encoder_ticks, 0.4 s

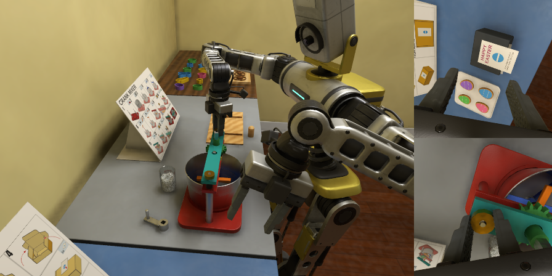R joints 96 40 -86 125 -82 94 75, 334 -115 202, 1 -1 -100, -19 98 -1, 27. L joints 126 85 -101 115 -87 92 -79, 404 390 301, 37 -1 -93, -87 33 -36, 64. Torso joints 470. Base. Camera 567 745 705, -19 -84 -52, -98 22 0
3139,2504,1068,3472,1111,3116,2896,27,3477,3016,902,3356,1053,3093,1144,64,470,0,0,2048

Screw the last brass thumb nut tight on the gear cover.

3128,2503,1078,3471,1106,3123,2789,0,3477,3016,902,3355,1053,3092,1143,64,471,0,0,2048
